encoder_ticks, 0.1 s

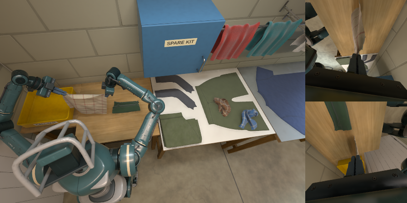R joints 108 33 -77 88 -60 93 -30, 449 -70 303, -5 41 -91, -100 -6 3, 2. L joints 113 49 -73 89 125 -96 130, 440 170 365, 7 -52 -85, 96 -20 20, 2. Torso joints 322. Base. Camera -57 -311 1080, 48 -6 -87, -9 -100 2
3282,2424,1176,3045,1370,3110,1706,2,3339,2603,1216,3062,3473,951,3522,2,322,0,0,2048

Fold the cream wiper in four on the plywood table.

3321,2412,1162,3043,1356,3156,1735,0,3306,2634,1216,3090,3502,989,3576,0,322,0,0,2048
